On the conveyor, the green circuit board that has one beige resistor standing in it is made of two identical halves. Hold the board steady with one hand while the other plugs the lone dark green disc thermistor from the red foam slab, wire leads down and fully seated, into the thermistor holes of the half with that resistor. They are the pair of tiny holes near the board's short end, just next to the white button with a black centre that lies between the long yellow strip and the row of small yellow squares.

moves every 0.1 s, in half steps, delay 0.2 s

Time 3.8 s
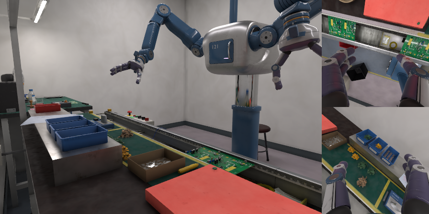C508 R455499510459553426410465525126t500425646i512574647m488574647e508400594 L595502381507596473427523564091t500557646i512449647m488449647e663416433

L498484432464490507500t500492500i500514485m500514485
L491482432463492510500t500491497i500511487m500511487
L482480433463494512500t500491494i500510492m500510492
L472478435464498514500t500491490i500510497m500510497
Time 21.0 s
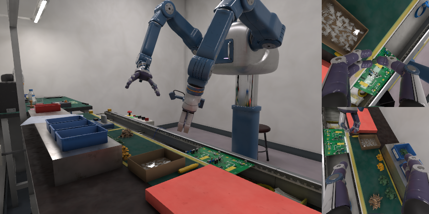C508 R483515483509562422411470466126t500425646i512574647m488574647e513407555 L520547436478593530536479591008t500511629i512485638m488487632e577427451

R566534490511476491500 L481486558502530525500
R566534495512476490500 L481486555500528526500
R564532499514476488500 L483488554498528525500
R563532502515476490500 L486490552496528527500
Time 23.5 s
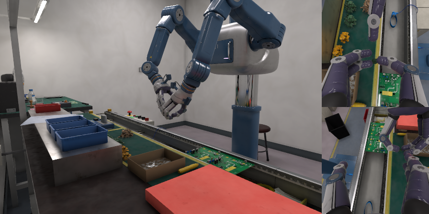C508 R515533482549573452430499428126t500425646i512574647m488574647e522418535 L510542460458582540578510562009t500511630i512482639m488487632e571422463

Li500494502
Li500494502
Li500494502
Li500494502
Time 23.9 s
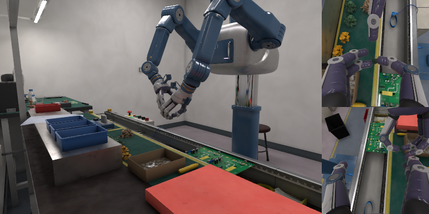C508 R515533482549573452430499428126t500425646i512574647m488574647e522418535 L510542460458582540578510562013t500511630i512475641m488487632e571422463

Li500493501
hold
hold
hold
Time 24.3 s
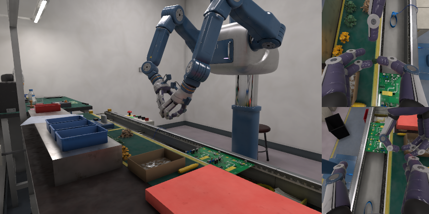C508 R515533482549573452430499428126t500425646i512574647m488574647e522418535 L510542460458582540578510562017t500512630i512468643m488487632e571422463

hold
L503498508
hold
hold
hold
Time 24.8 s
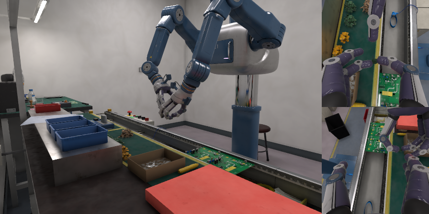C508 R515533482549573452430499428126t500425646i512574647m488574647e522418535 L510542461458582540578510562018t500512630i512466643m488487632e570422464

R508500497
R512506492
R516510487501498497500
R518514483
R518514483
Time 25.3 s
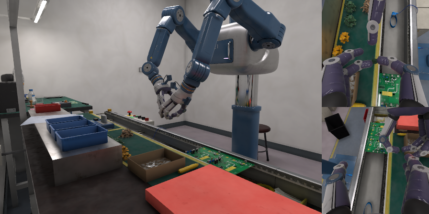C508 R516535480549573453431500428126t500425646i512574647m488574647e523420533 L510542461458582540578510562018t500512630i512466643m488487632e570422464

R519514485
R517512489
R513506494
R509502499
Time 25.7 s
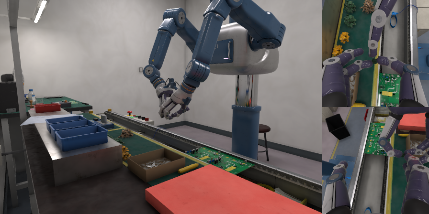C508 R518538477550573453431501428126t500425646i512574647m488574647e525423530 L510542461458582540578510562018t500512630i512466643m488487632e570422464

hold
hold
hold
R507498503
R505500504
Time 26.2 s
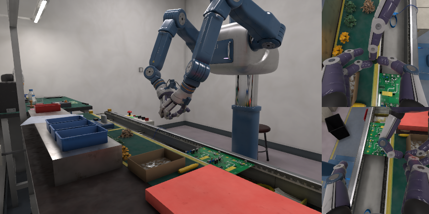C508 R519539476550573453431500428126t500425646i512574647m488574647e525424530 L510542461459582540578510562018t500512630i512466643m488487632e570422464

R505502504
R503502505
R503502505
R503502505
R503502505
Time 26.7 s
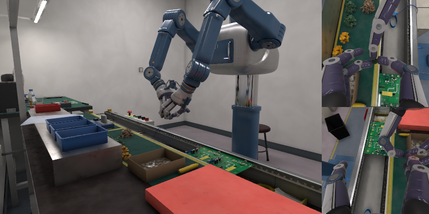C508 R518540477550573453431500428126t500425646i512574647m488574647e524425530 L510542461458582540578510562018t500512630i512466643m488487632e570422464

R503504505
R504504502
R504504502
R505504504 Li500494501
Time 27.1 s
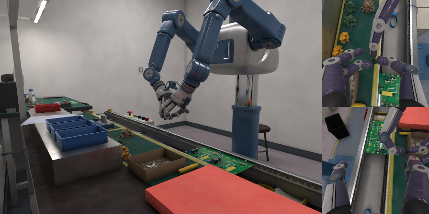C508 R518541478550573453431500428126t500425646i512574647m488574647e523426531 L510542461458582540578510562013t500509628i512466643m488490631e570422464

R505504504
hold
R506500501 Li500496501
R506498501 Li500497501
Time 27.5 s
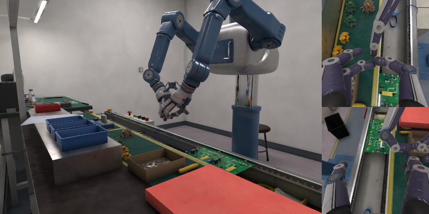C508 R518543478550573453431500428126t500425646i512574647m488574647e522427531 L510542461458582540578510562011t500506626i512461644m488494629e570422464

Li500497501
R505498504 Li500497501
Li500497501
Li500497501
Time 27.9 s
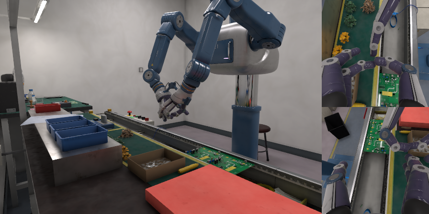C508 R517543478550573453431500428126t500425646i512574647m488574647e522427531 L510542461458582540578510562013t500506626i512458645m488494629e570422464

Li500497501
Li500497501
R506496501t500502500i500497500m500498500 Li500497501
R496488512t500512500i500488500m500488500 L503496505i500497501
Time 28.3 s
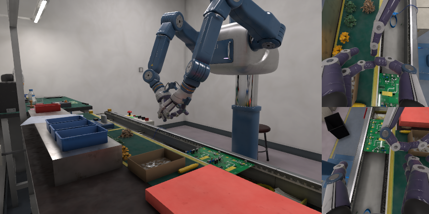C508 R517543478550573453431500428126t500425646i512574647m488574647e522427531 L510542461458582540578510562015t500506626i512454646m488494629e570422464

R480476528i500488500 L503492505i500497500
R466468532496502505500t500510500i500489500m500489500 L502486503i500497500
R459468529492502510500t500507499i500489499m500490499 L501482504i500497500
R460476512485504517500t500506500i500489500m500489500 L501480504
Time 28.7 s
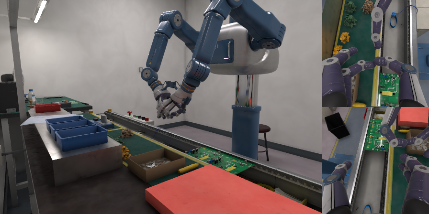C508 R513539482548573452431499428107t500437646i512561647m488561647e518423535 L510541460459582540578510561017t500506626i512450647m488494629e571421464

R464490493482506524500t500506500i500489500m500489500 L502480503
R463498484482508531500t500506500i500488500m500488500 L501482502501500502500i500498501
R461500485485508536500t500507500i500488500m500489500 L501482502
R458500494490508535500t500508500i500488500m500488500 L501482502i500498501
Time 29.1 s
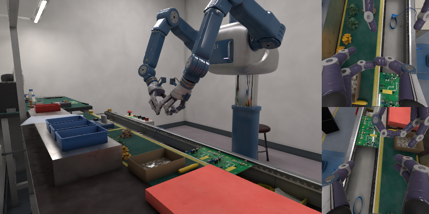C508 R503536482534574442430479432087t500444646i512548647m488549647e516419540 L509537460458582540578510562018t500506626i512448647m488494629e572419464

R457502504493508536500t500509500i500488500m500488500 L502480503i500497500
R457504514498508537500t500509500i500488500m500488500 L502480503i500497500
R459506522504508538500t500509500i500488500m500488500 L502480503i500497500
R460508531510506537500t500509500i500488500m500488500 L502482503
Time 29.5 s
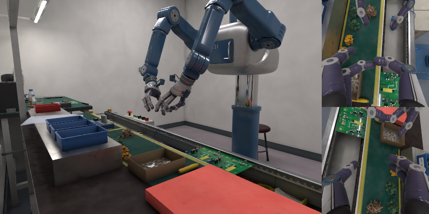C508 R492537482510577437435457438063t500454646i512534647m488535647e517417540 L509534460458582540578510562020t500506626i512445648m488494629e573416465

R464510540514506536500t500511500i500488500m500488500 L502482503i500498500
R467512552519504533500t500512500i500495500m500493500 L501480504i500498500
R474514562526504528500t500512500i500495500m500494500 L501480504i500498500
R484516570530502524500t500513500i500496500m500496500 L502480503i500498500
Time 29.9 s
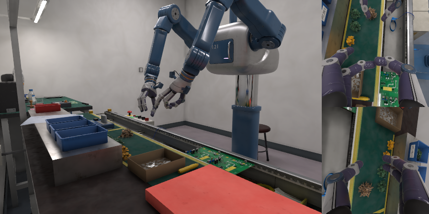C508 R482540490488582445444448435038t500466646i512521647m488522647e518415541 L508530459458582540578510562021t500506626i512443648m488494629e574414466

R494516578532500520500t500504499i500498499m500498499 L505482504501502502500i500498500
R506520582535500510500t500510496i500490497m500491497 L505482504i500498500
R519524583539502501500t500504500i500499500m500499500 L502480503i500498500
R522522569531502496500t500511497i500493498m500493498 L502484503i500498500
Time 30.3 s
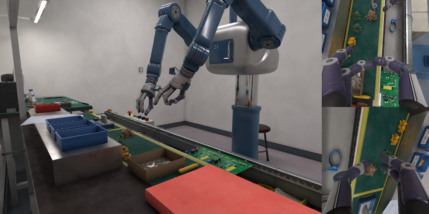C508 R478543506476591465450458424023t500477645i512517646m488517646e519413542 L508526459458581540578510561022t500506626i512440648m488494629e575411466

R523520557523502495500t500517494i500489496m500488496 L503488505i500498500
R526518547517502493500t500499501i500501501m500501501 L503492505i500498500
R525516541516504495500t500494503i500506502m500506502 L502492503i500498500
R520514535511502498500i500509503 L504492502i500498500
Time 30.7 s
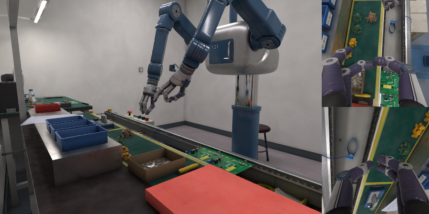C508 R481546516480596482448474419001t500491641i512509643m488508644e520412542 L508524459458581540578510561023t500506626i512438648m488494629e576410467

Rm500505501 L505492504i500498500
Li500498500
Li500498500
Li500498500
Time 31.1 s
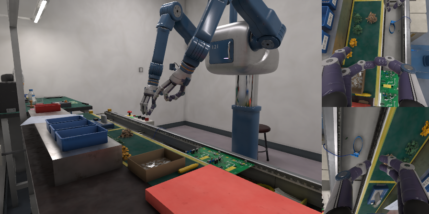C508 R482547518480597487447478418018t500481645i512517646m488517646e520412541 L509523459458581540578510561024t500506626i512435648m488494629e576409467

Li500498500
R514510522 L502496503i500497500
R515510526503502501500 L502492503
L503492505i500497499
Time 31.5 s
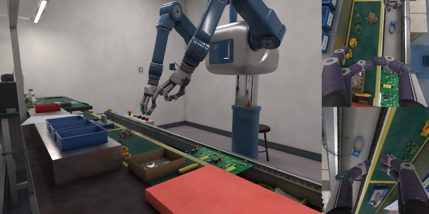C508 R482547518480597487447478418019t500481645i512517646m488517646e520412541 L508523459458581540578510561026t500506626i512432648m488494629e576409467

Li500496499
hold
hold
Li500498500
R511512521
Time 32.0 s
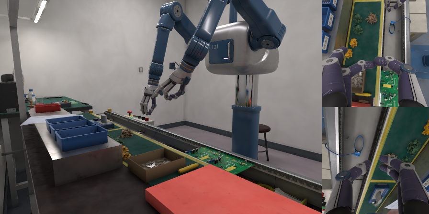C508 R482547519480597489446480418019t500481645i512517646m488517646e521412541 L508522459458581540578510561028t500506626i512427647m488494629e576408467

R506512532504500502500 L503494505i500499500
R503510541509502503500 L503492505
R504508546512502504500 L502492503
R500504558520504506500 L502488503
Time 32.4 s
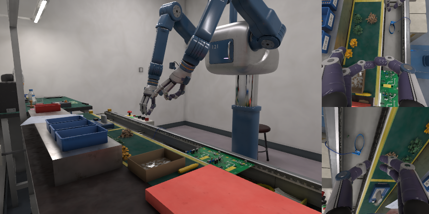C508 R480547521479598492446482418019t500481645i512517646m488517646e520412541 L508522459458581540578510561029t500506626i512426647m488494629e577408467

R493500569532502508500 L502484503
R487496564533496507500 L505484504
R481494551533488502500 L505484504
R481492536531482496500 L502484503
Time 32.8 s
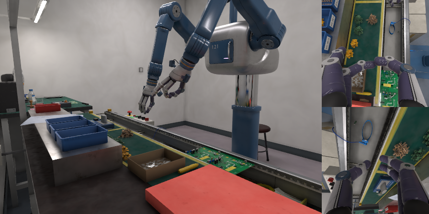C508 R477546532476596511446496416019t500481645i512517646m488517646e519412542 L508519459458581540578510561029t500506626i512426647m488494629e578407468

R484492527528480491500 L502484503
R492492520525478486500 L502482503
R498490518524478482500 L505482504
R504490517521480477500 L506484506
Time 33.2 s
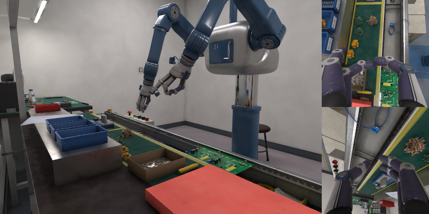C508 R474544538479594527460517410019t500481645i512517646m488517646e517414543 L508516458458581540578510561029t500506626i512426647m488494629e579404469

R509490513517480475500 L506484506
R513490508513480472500 L505484504
R516490506512482471500 L505482504
R518490502508482468500 L505484504
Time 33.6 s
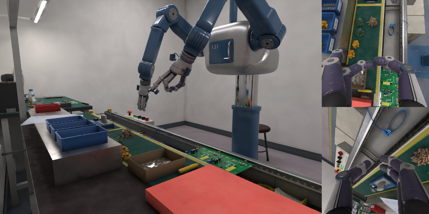C508 R475542540492593537478534409019t500481645i512517646m488517646e515416544 L509513458458581540578510561029t500506626i512426647m488494629e580402469

R521490498505482468500 L505484504
R523488495500482467500 L506482506
R524488494498484468500 L506482506
R525488491495484467500 L506484506
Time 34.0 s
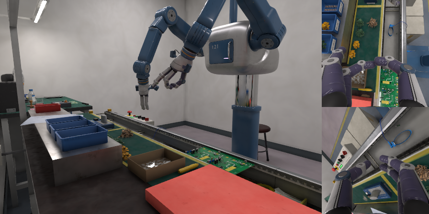C508 R479540540509591540499540409019t500481645i512517646m488517646e513417545 L509510458458581540578510561029t500506626i512426647m488494629e582400470

R524488489494484466500 L505484504500498500500
R523486487492484467500 L505484504
R523484485489484469500 L506484506
R524484482486484468500 L506484506
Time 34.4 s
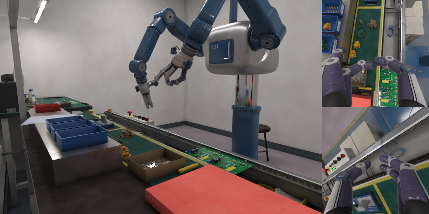C508 R484538537527588539519534408019t500481645i512517646m488517646e511419545 L510507458458581540578510562029t500506626i512426647m488494629e583398471

R524484482485486469500 L506484506
R524482482483486470500 L506484506
R521482481483486470500 L505484504
R520484482482488473500 L505484504
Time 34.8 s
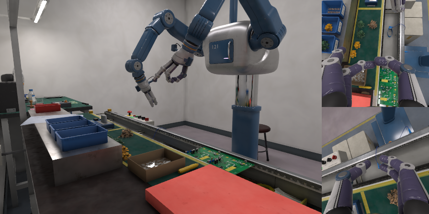C508 R489535532542585533536518408019t500481645i512517646m488517646e510421546 L511504459458581540578510562029t500506626i512426647m488494629e585396472

R516486485484490479500 L505486504499500498500
R514486488487492484500 L506490506
R512488492490494488500 L506492506
R507494496
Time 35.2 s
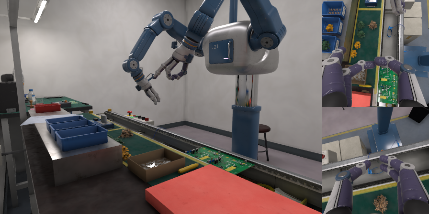C508 R492531528553580527545501411019t500481645i512517646m488517646e509422546 L511501459458582539578510562029t500506626i512426647m488494629e586395474

R504498499
R504498502500500500500 L502498503
hold
hold
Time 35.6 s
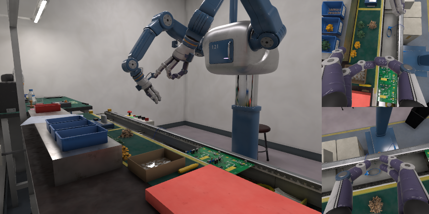C508 R493531527555579526546498411019t500481645i512517646m488517646e509423547 L511501459458582539578510562029t500506626i512426647m488494629e586394474

hold
hold
R502500503
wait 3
R504500502 L503500505
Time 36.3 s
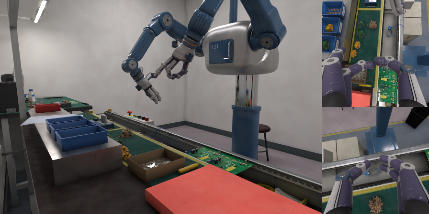C508 R493531527555579526546498411019t500481645i512517646m488517646e509423547 L511501459458582539578510562029t500506626i512426647m488494629e586394474

R504508502e487554492 L503508505e477542477
R504520502e487566492 L503520505e479554478
R504530502e489578490 L502532503e480566477
R504540502e487586492 L502540503e479574475
R504550502e486594490 L502550503e476580475
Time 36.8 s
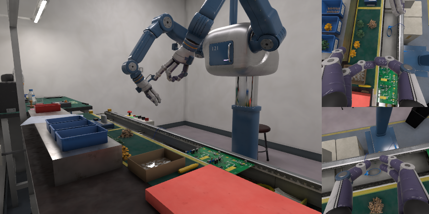C508 R493536527555579526546498411019t500481645i512517646m488517646e509427547 L511505459458582539578510562029t500506626i512426647m488494629e586399474

R504554502e486598490 L502554503e474582474
R502546503e487590492 L502546503e476576475
R502542503e487586492 L503542505e477574477
R504536502e490582492 L503534505e481570479
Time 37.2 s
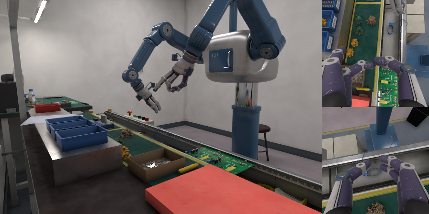C508 R493547528555579526546498411019t500481645i512517646m488517646e508438546 L511517459458582539578510562029t500506626i512426647m488494629e585409473

R505538504e490584492 L503538505e481572479
R504540502e490584492 L502540503e480574477
R504542502e489586490 L502542503e480574477
R504542502e489586490 L502542503e480572477
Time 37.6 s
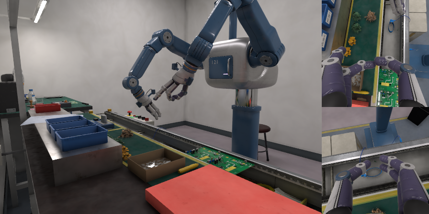C508 R493556528555579526546498411019t500481645i512517646m488517646e508447546 L511525459458582539578510562029t500506626i512426647m488494629e585418473

R504540502e489584490 L502540503e480572477
R502536503e490582492 L502538503e481570479
R504540502e490586492 L505540504e481574479
R504542502e490586492 L503542505e481574479
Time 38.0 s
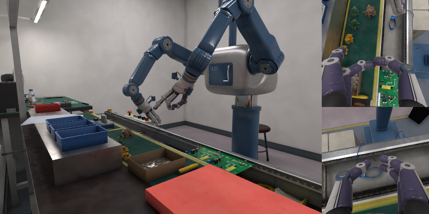C508 R493565528555579526546498411019t500481645i512517646m488517646e508457546 L511535459458582539578510562029t500506626i512426647m488494629e585428473

R503542501e489584490 L502542503e480572480
R502540503e490582492 L502540503e480570480
R504534502e490578492 L502534503e482568480
R504528502e491574494 L502528503e486566483
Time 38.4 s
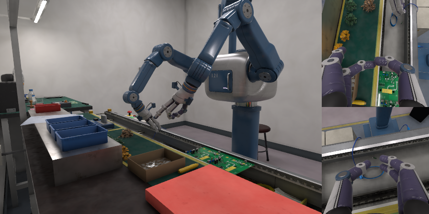C508 R493574527555579526546498411019t500481645i512517646m488517646e508466546 L511544459458582539578510562029t500506626i512426647m488494629e585437473

R504516502e491562494 L502516503e486552483
hold
hold
hold
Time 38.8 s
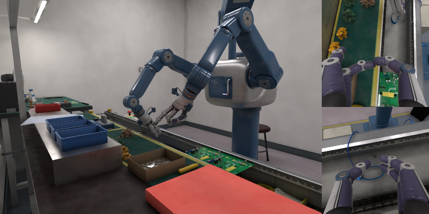C508 R493578527555579526546498411019t500481645i512517646m488517646e509471547 L511548459458582539578510562029t500506626i512426647m488494629e586442473

hold
Rt500497500
Rt500479500
Rt500475501
Rt500475500
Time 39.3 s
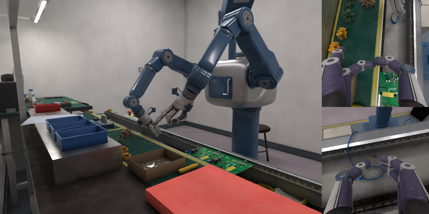C508 R493578528555579526546498411021t500480645i512517646m488517646e508471547 L511548459458582539578510562029t500506626i512426647m488494629e586442473

Rt500484499
Rt500491499
hold
hold
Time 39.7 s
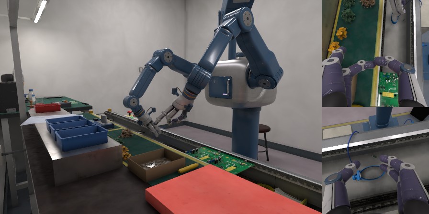C508 R493578528555579526546498411048t500452645i512517646m488517646e508471547 L511548459458582539578510562029t500506626i512426647m488494629e586442473

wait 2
Rm500481493
Rm500480491
Rm500480490
Rm500482488
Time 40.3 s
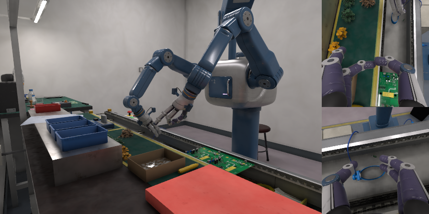C508 R493578528555579526546498411046t500450645i512517646m488509644e508471547 L511548459458582539578510562029t500506626i512426647m488494629e586442473

Rm500483487
Rm500485487
Rm500490488
Rm500494490
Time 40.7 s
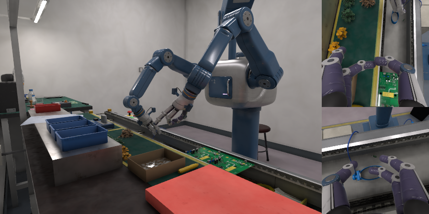C508 R493578528555579526546498411035t500450645i512517646m488486629e508471547 L511548459458582539578510562029t500506626i512426647m488494629e586442473

Rm500497492
Rm500498492
Rm500499492
Rm500499492
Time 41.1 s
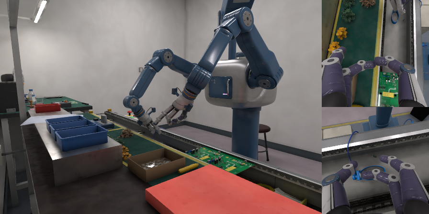C508 R493578528555579526546498411031t500450645i512517646m488479617e508471547 L511548459458582539578510562029t500506626i512426647m488494629e586442473

Rm500500493
Rm500500492
Rm500500493
Rt500502500m500500493
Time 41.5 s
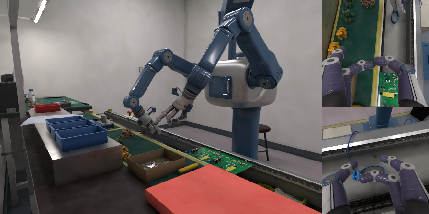C508 R493578528555579526546498411031t500450645i512517646m488478607e508471547 L511548459458582539578510562029t500506626i512426647m488494629e586442473

Rt500503500m500501494
Rt500504499
Rt500504499
Rt500504499m500500499
Rt500504498
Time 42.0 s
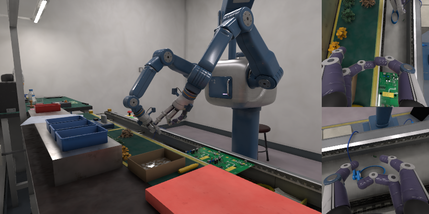C508 R493578528555579526546498411024t500457643i512517646m488479598e508471547 L511548459458582539578510562029t500506626i512426647m488494629e586442473

Rt500504498
hold
Rt500502499
hold
Rt500501500
Rt500520498
Rt500526497
Rt500525497
Rt500515498
